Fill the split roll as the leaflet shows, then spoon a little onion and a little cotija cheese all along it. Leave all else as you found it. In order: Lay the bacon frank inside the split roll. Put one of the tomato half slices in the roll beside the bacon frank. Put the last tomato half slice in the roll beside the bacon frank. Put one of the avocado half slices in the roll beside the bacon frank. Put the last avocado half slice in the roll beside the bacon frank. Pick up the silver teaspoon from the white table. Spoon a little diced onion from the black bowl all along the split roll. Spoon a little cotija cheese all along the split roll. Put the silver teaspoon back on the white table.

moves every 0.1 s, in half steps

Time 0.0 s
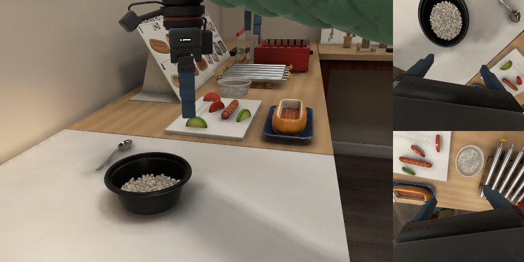C523 R546530514500600500492500600110e653464583 L500546386500600500492500600110e590510299

R503496499 L503498499500500500460
R504494513 L505500512500508500460
R509490536500504500500 L513502531500522500460
R513484567500506500500 L521506555500540500460
R518480594500508500500 L527508576500554500472
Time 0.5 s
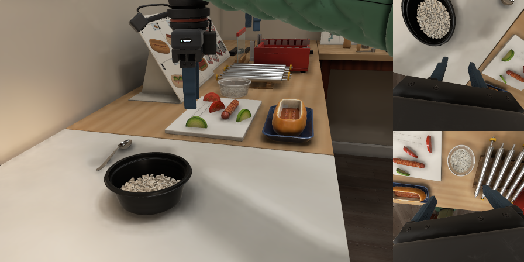C523 R548528525500600500495500600110e657467587 L502548396500600500514500599042e588511302

R520476611500510500500 L529512589500560500500e472512551
R520476615502510501500 L530512591502562501500e470514555
R520474615502510501500 L531512589502564501500e469520558
R519474613503508499500 L529514589500564500500e471516562
R519476613503508499500 L530516591500564500500e470516568
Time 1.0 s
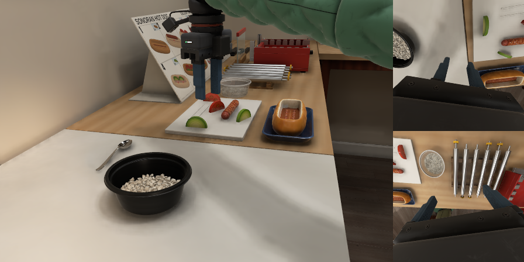C523 R553522557500600500503500600110e671480600 L510552421500600500568500574042e582513315

R519476608500510500500 L530514591500564500500e469522570
R518480589500508500500 L532512592500566500500e472518573
R514484565503506499500 L531512594500566500500e473520576
R509488536 L530514591503564499500e475520577
R504490509 L531514589503564499500
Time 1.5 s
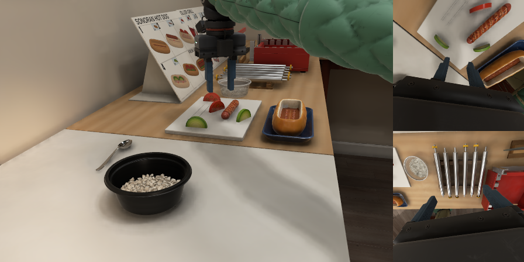C523 R556519575500600499509501600110e677488605 L518556447500600500598499520042e575517332

L531512589500564500500
R504496497 L531512589500562500500
L528510581502556501500e486516578
L521508564502544501500e491514563
R504494497 L515508541500530500500e494512548
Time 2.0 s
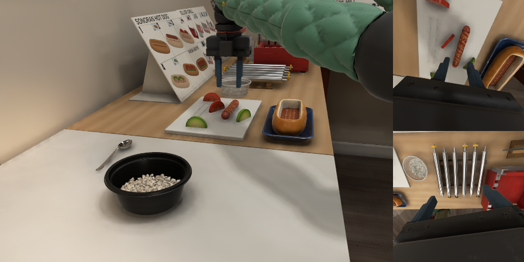C523 R556519576500600500509500600110e677488605 L525560469501600500595499470042e572520350

L510512516500514500500
L505510503
hold
hold
hold
